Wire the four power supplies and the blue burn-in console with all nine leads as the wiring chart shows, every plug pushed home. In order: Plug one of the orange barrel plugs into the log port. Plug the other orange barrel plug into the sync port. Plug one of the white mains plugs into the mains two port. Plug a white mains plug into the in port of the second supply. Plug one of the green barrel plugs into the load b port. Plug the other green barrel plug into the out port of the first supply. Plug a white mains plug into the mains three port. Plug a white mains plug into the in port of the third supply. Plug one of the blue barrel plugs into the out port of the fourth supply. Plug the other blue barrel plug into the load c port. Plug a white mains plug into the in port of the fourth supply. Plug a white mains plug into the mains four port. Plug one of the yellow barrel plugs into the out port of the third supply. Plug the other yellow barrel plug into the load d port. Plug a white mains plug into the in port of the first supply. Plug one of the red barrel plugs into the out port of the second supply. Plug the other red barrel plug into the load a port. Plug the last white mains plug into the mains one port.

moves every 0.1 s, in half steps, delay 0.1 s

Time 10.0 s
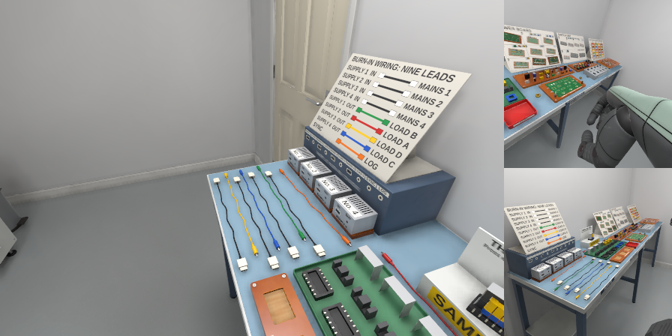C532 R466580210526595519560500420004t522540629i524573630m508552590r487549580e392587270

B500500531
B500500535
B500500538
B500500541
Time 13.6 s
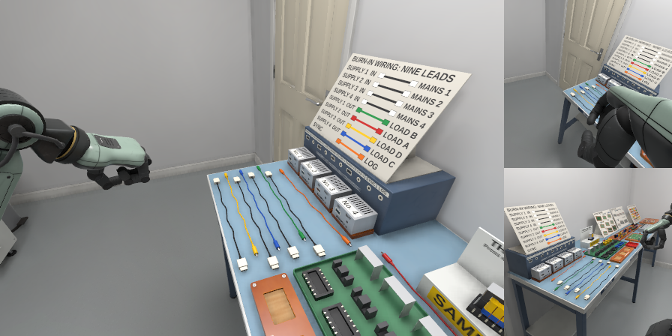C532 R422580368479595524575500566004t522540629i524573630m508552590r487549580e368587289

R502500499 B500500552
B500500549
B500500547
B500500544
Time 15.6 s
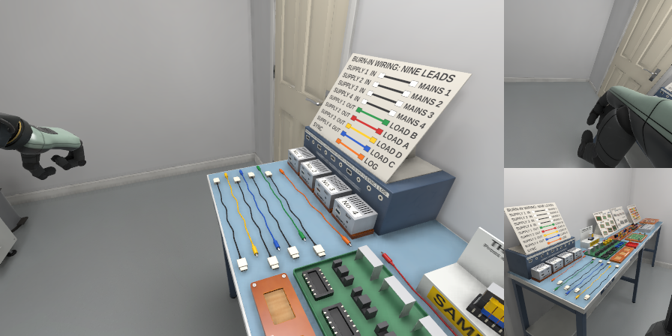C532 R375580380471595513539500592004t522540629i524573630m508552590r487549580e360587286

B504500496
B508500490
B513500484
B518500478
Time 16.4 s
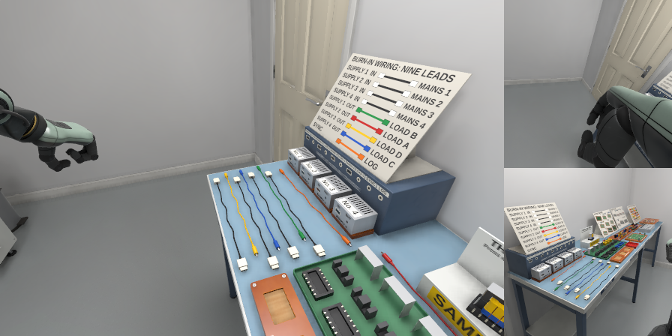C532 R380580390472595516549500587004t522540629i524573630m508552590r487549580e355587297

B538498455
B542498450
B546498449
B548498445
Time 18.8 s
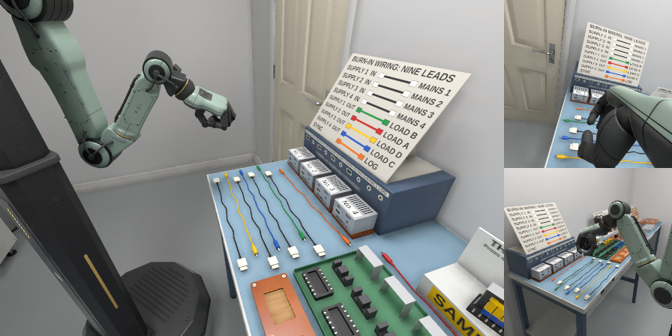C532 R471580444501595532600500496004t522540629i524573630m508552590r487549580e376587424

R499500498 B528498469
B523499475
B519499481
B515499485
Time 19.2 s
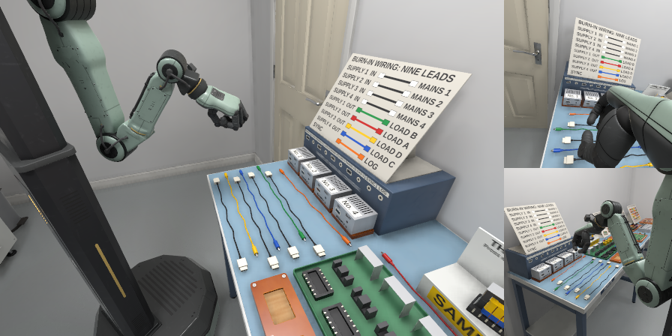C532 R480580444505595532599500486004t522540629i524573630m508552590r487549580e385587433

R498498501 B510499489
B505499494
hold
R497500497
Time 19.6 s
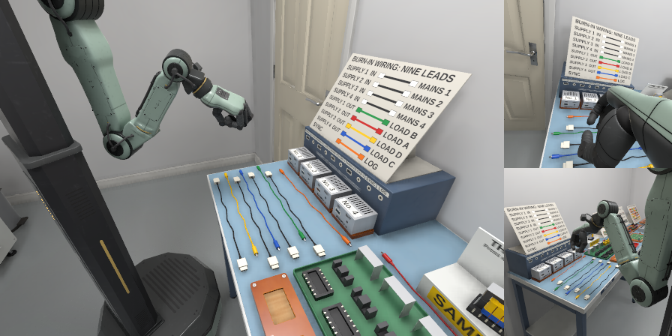C532 R483580444505595532599500484004t522540629i524573630m508552590r487549580e389587437

hold
hold
R501500502
hold
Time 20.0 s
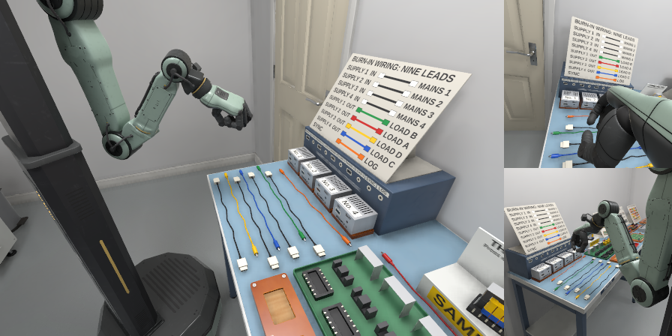C532 R483580444506595532599500484004t522540629i524573630m508552590r487549580e388587437

hold
B500500500
R500508500e500510500
R500526500e500526500
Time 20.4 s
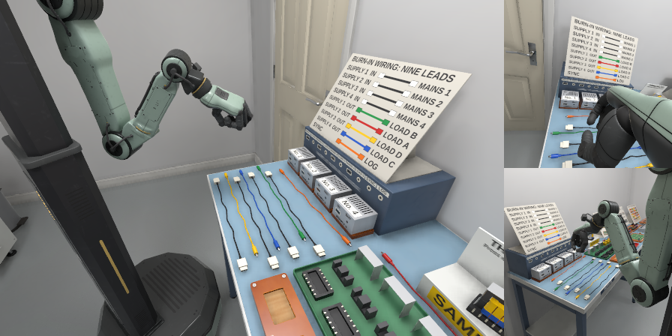C532 R483580443506595532599500483004t522540629i524573630m508552590r487549580e388587437

R500540500e498538501
R500546500e496542501
R500544500e497542500
R500534500e504540499
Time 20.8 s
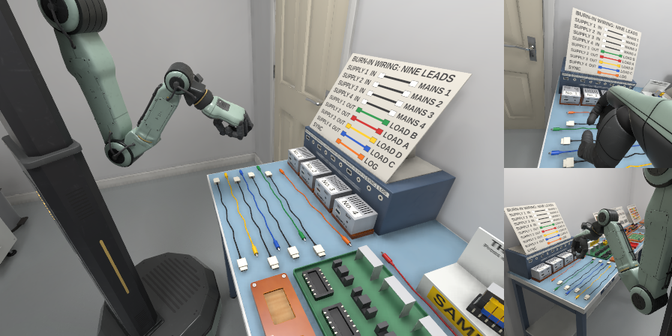C532 R483590444505595532599500483004t522540629i524573630m508552590r487549580e388594437

R500518500e507526499
hold
hold
hold
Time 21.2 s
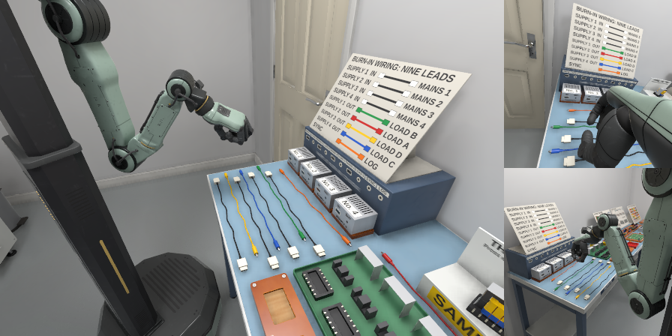C532 R483593444506595532599500483004t522540629i524573630m508552590r487549580e389600437

hold
R503502497t500501500
R517510486500508503500i500499500
R532518470500514503500
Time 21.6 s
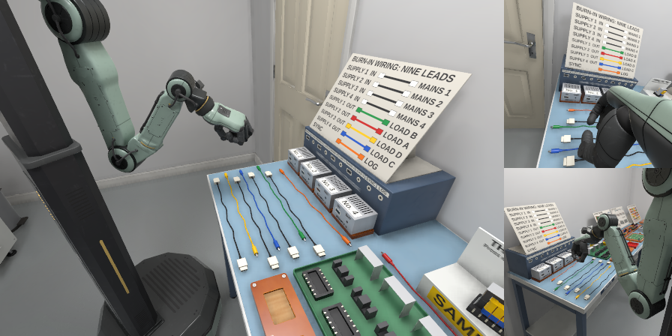C532 R484593443506595532598500483003t522540629i524573630m508552590r487549580e389600437

R546524458500520503500
R555528450500524503500
R562532444500528506500
R567534437500532506500
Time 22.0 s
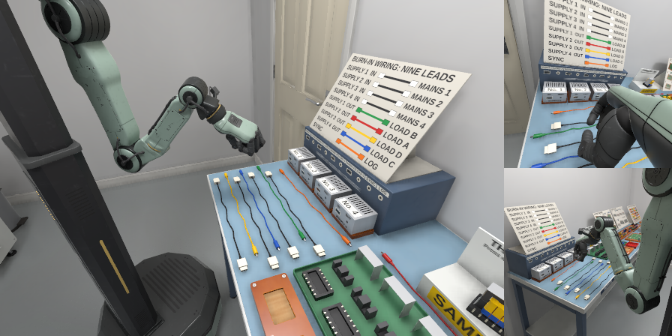C532 R495599433507595531594503467003t522541629i524573630m508552590r487549580e394600435

R570534437498532504500
R569534439500532506500
R569532439501532504500
R570532437500532503500
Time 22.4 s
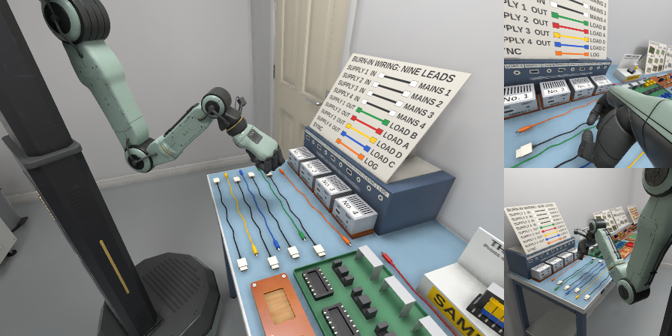C532 R510607419509595530583509446003t522541629i524573630m508552590r487549580e405598432

R571532439500532503500
R571532439501534504500
R571534439501534504500
R570534440500532503500
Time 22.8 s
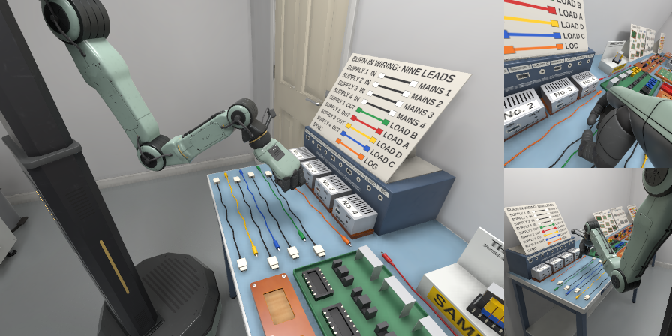C532 R526614405513595529567513427003t522541629i524573630m508552590r487549580e418594428

R570534440501532502500
R568534441503532503500
R565536444503532503500
R561538451501530502500
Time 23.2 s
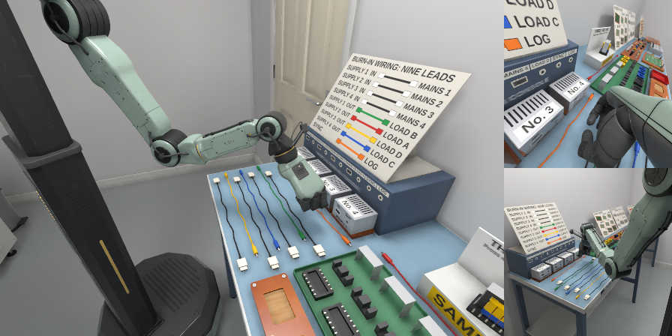C532 R542622392516595528547518414003t522541629i524573630m508552590r487549580e433588424

R548540461500522500500
R533538474500516500500
R516522488
hold
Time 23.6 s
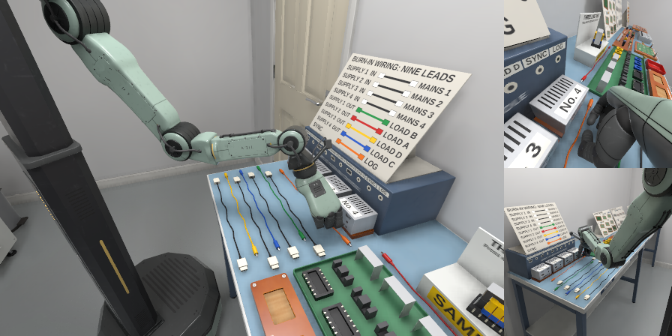C532 R551631384519594528534520408003t522541629i524573630m508552590r487549580e444581420

R498500501
hold
R503502500
R511508498
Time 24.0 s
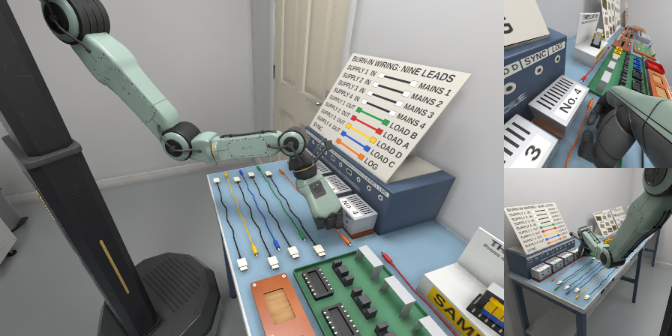C532 R552631384519594527534519408003t522541629i524573630m508552590r487549580e444580420

R520516496500502500500
R520522496
R514526498
R506524500
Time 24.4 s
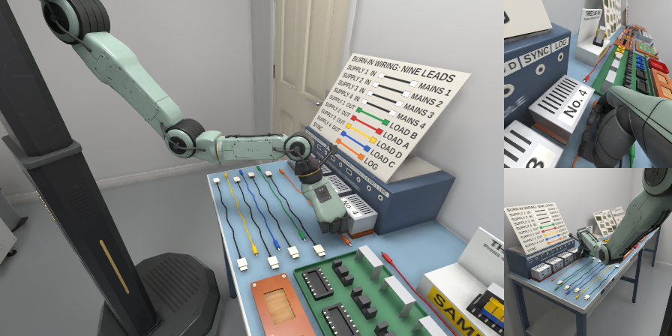C532 R555635383519594527533520408003t522541629i524573630m508552590r487549580e447578419

R501516502
R498510501
hold
R492510499i499501502
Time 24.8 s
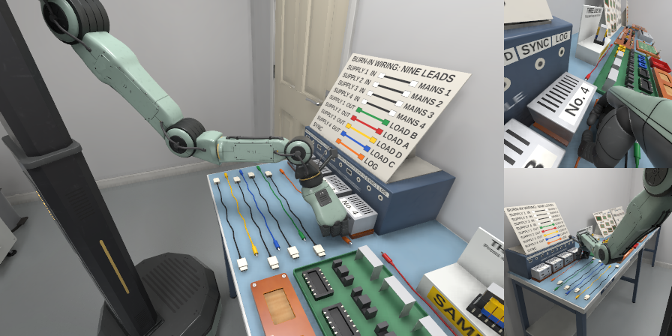C532 R556637383520594526533519407002t522541629i524571629m508552590r487549580e448577419

R482508497
R474508494
R471508494i499502502
R472508495
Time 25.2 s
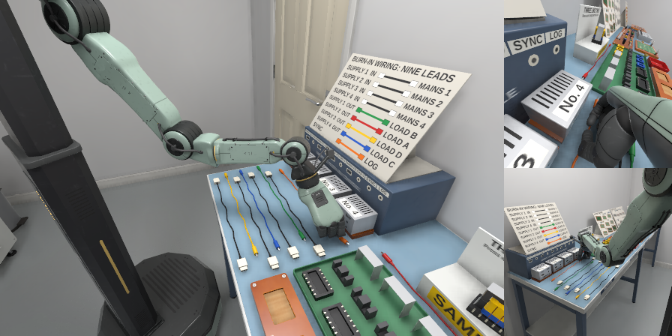C532 R553637382520594526533518407001t522541629i524571630m508552590r487549580e445579419

R475508495i499503502
R483496496
R492484497501502502500
R498476494499508498500i499502501
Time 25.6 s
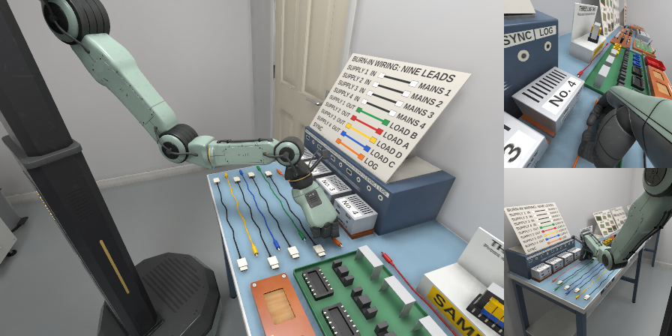C532 R549636381520594526533519407003t522541629i524573632m508552590r487549580e442582419

R499474493496516498500i500500499
R501484492495522497500i500499499
R501492486493528495500
R500498484493532495500
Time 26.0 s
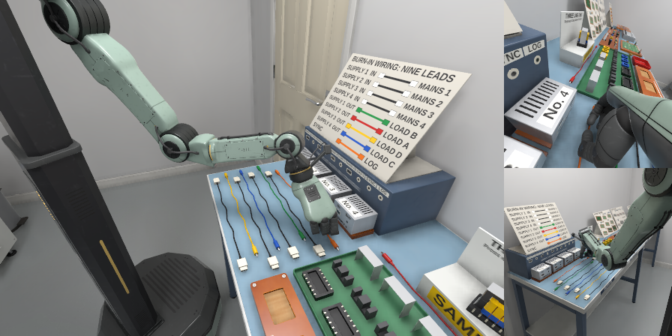C532 R549632379525595520520515403003t522541629i524573631m508552590r487549580e442582420

R501496486493532495500
R503496485492532497500
R501496483490532498500
R501496486490534498500
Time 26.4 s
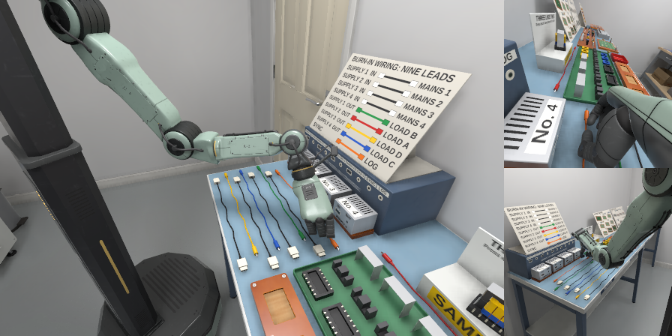C532 R550631374532594507496509401003t522541629i524573631m508552590r487549580e444581422

R501496486490534498500
R503496485490530498500
R501498486492528499500
R501498489494524500500
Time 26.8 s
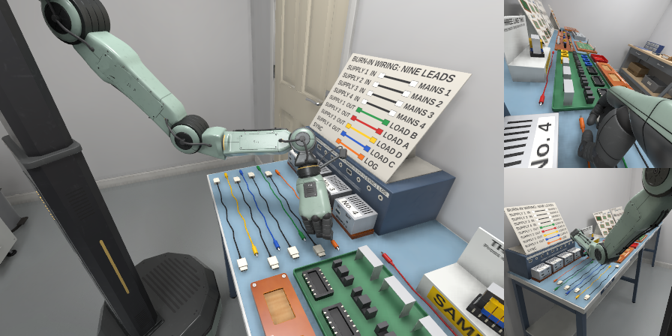C532 R550631370534594492471503404003t522541629i524573631m508552590r487549580e450576423

R501498492494520500500
R499498496
hold
R500500500500500500500
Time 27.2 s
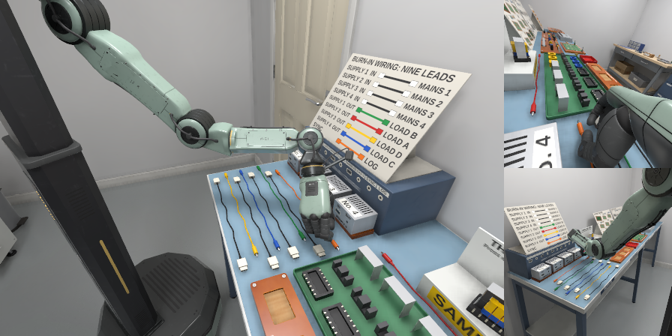C532 R550630369533593485460500408003t522541629i524573631m508552590r487549580e455572423

hold
hold
R500498500e498508501
Re498518501
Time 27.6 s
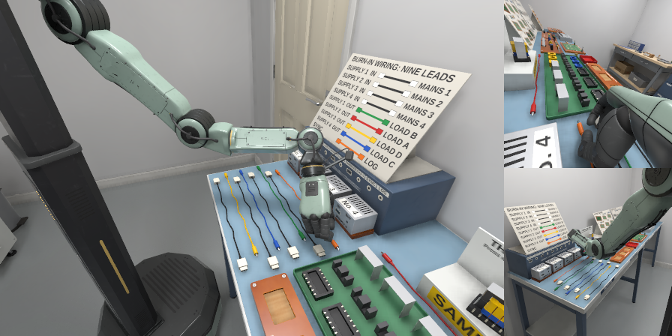C532 R550630369533593485460500408003t522541629i524573631m508552590r487549580e456572423

R498500501e498524501
Re498524501
R500502500
hold
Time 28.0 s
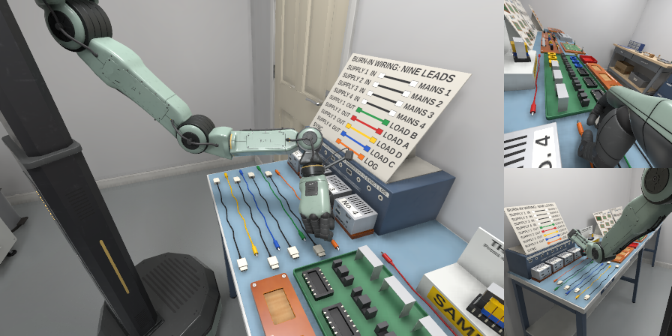C532 R550630369533593485460500408003t522541629i524573631m508552590r487549580e455577424

R500498500
hold
hold
R500500500500502500500t500499500
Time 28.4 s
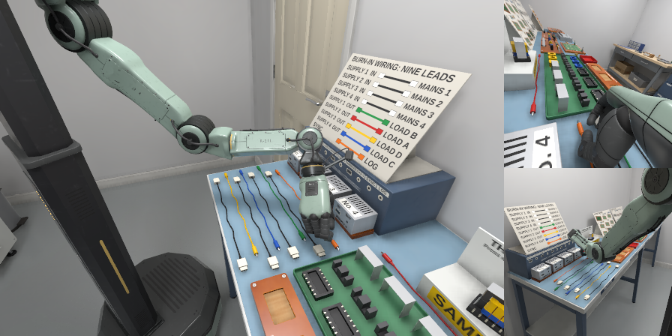C532 R550630369533593485460500408003t522541629i524573631m508552590r487549580e455577423

R502500499500506500500t500496500i500503499
R505500496500512500500t500492500i499507499
R505500496500516500500t500491501i499508500
R505500496500514500500t500494500
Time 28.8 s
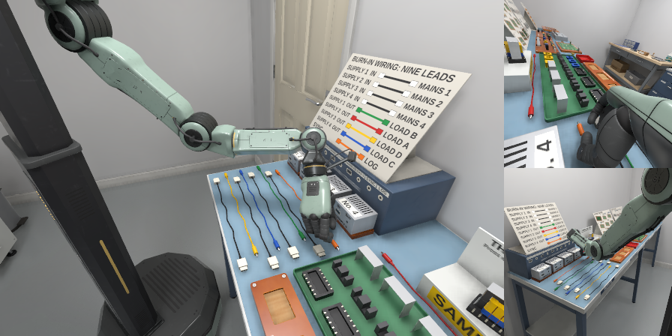C532 R551630368532593483454500411011t522535629i523578630m508552590r487549580e458574423

R503500497500508500500
Ri500501500
hold
hold
R505518490502498499500
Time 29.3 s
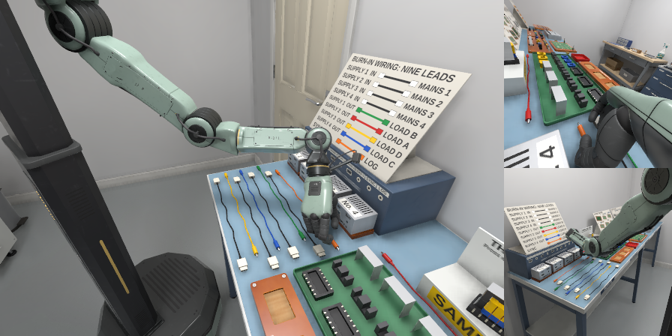C532 R551630367531593481450500414017t522531629i523582631m508552590r487549580e461571423

R508534482502496499500
R505536485500496500500
R502530493
R500516500
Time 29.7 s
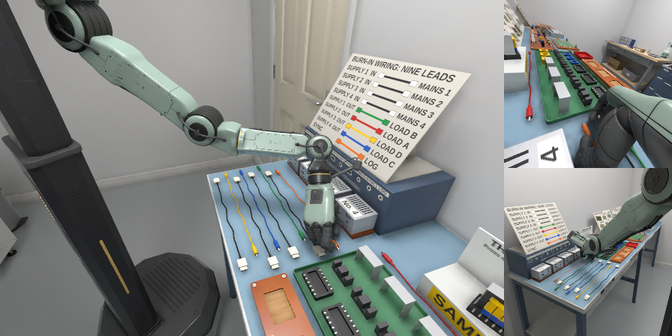C532 R552636365532593483452500412017t522531629i523582631m508552590r487549580e463569421

R500504500
hold
hold
Rt500502500i500498500
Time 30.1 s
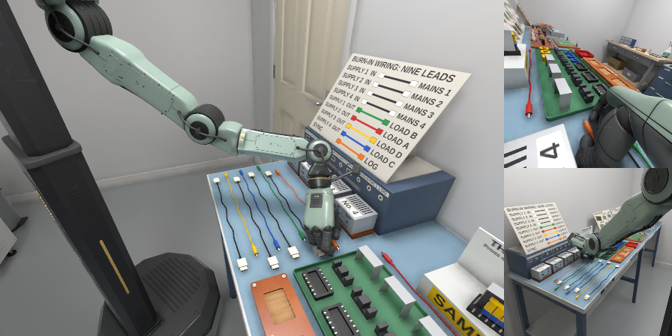C532 R552638365532593483452500412017t522531629i523582631m508552590r487549580e463568421

Rt500505500i501495500
R498500501i501495500
Ri501495500
Ri500495500
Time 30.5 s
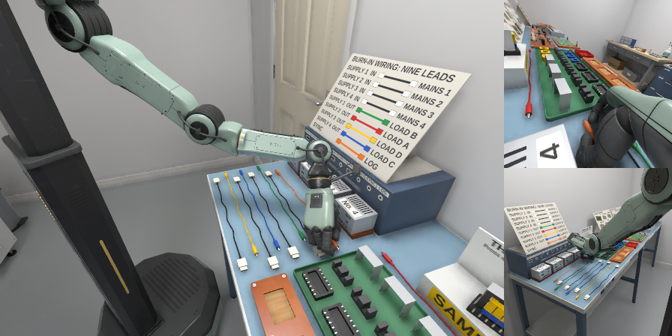C532 R552638365532593483452500412011t522535629i524577631m508552590r487549580e463568421

Rt500501500i500495500
Rt500502500i500495500
Rt500503500i501495500
Rt500504500i501495500
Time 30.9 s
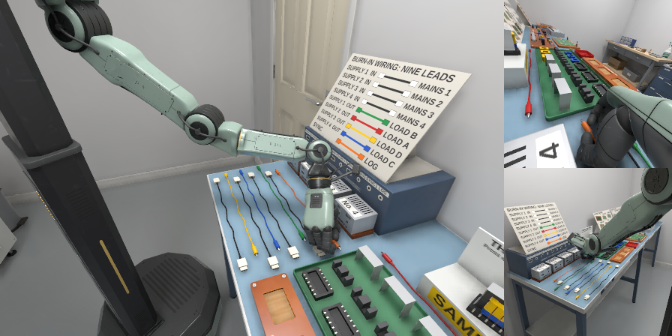C532 R552638365532593483452500412006t522537629i524572631m508552590r487549580e463568421

Rt500499500i501494500
Rt500503498i500496497r500500499
Rt501512494i502489492m500500497r500500497
Rt503521489i504483488m500500496r500500496
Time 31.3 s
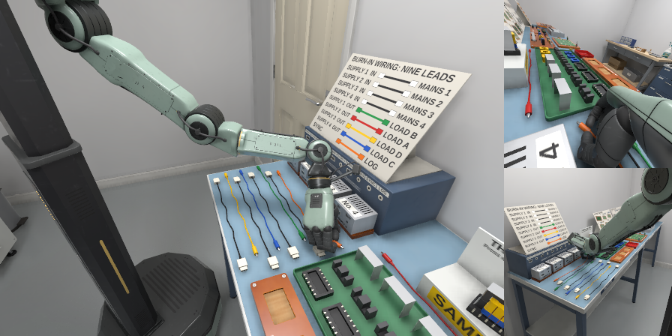C532 R552638365532593483452500412002t522538629i525566631m508552590r487549580e463568421

Rt503521489i504483488m500500496r500500496
R500496500t503523488i504480488m500500496r500500497
R500482500m500500496r500500497
R502464499i504479486m500500496r500500497
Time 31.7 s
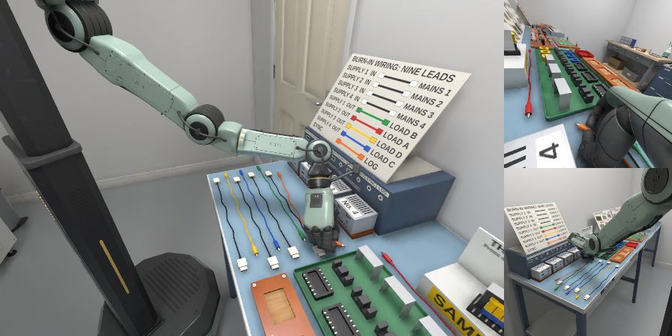C532 R552638365532593483452500412000t522541628i525566630m508553585r487549575e463568421

R503448497m500500496r500501497
R507434496501500502500m500500496r500501497
R519422497
R534416500501496502500t504522487i504479485m500501497r500501497
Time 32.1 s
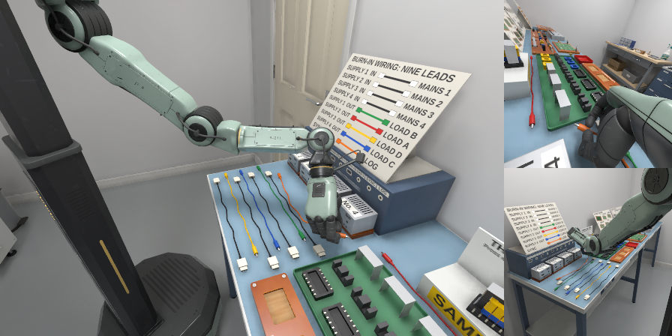C532 R553627364532593483452500412000t522542628i525566631m508553579r487550571e462569421

R556428507500488503500
R574446516500482503500
R569462519501474502500r499501499
R552476521501468502500
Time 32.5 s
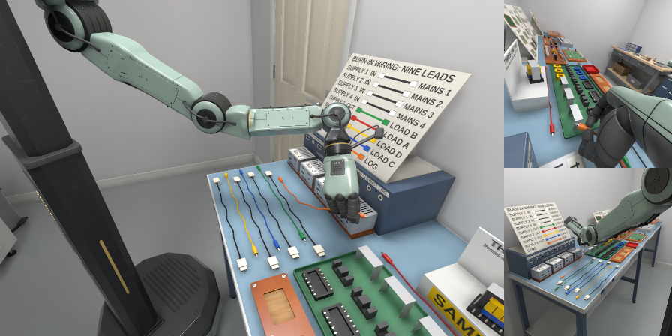C532 R565612366531594486459500409000t522542628i525565631m508554576r487551568e472557420

R528490518500466500500
R510498515500464500500
R500504513500464500500
R500504513500464500500
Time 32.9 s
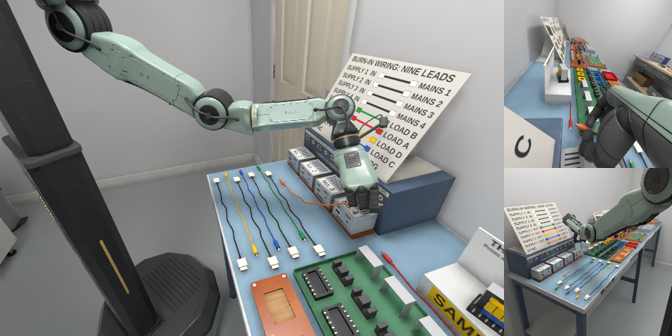C532 R573608370532594495484500401000t522542628i525565631m508554576r486551568e471558421

R502504511501464502500
R501502510501466502500
R501502510500470500500
R501502510500474500500
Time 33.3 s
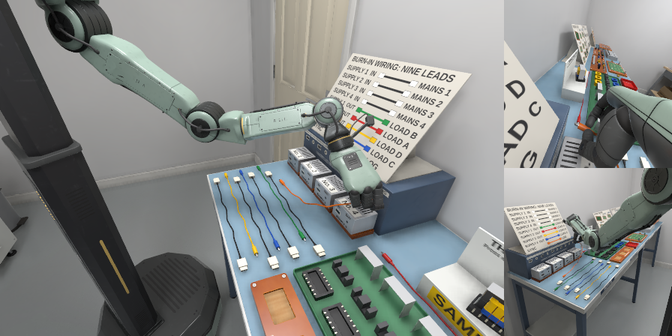C532 R573609373531595504511500401000t522542628i525565631m508554576r486551568e464566420

R499502508500478500500
R500500506500484500500
hold
hold
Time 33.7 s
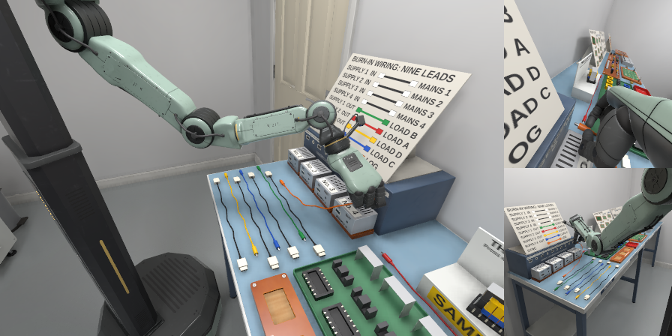C532 R573609375530595508528500404000t522542628i525565631m508554576r486551568e461570419

R504502502500500503500
R507504502498498507500
R508504503499498508500
R508502503499500508500
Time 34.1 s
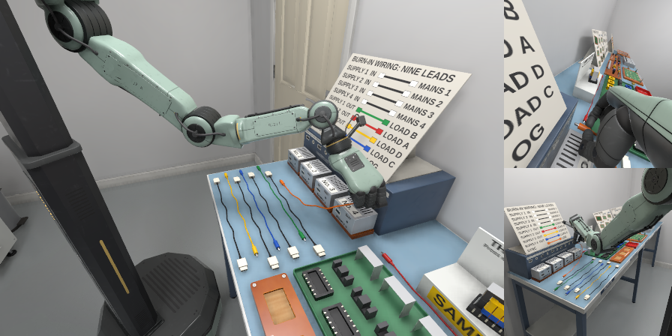C532 R574610375527596508529500404000t522542628i525565631m508554576r486551568e462568419

R508500503
R510498502
R508500501
R507500502
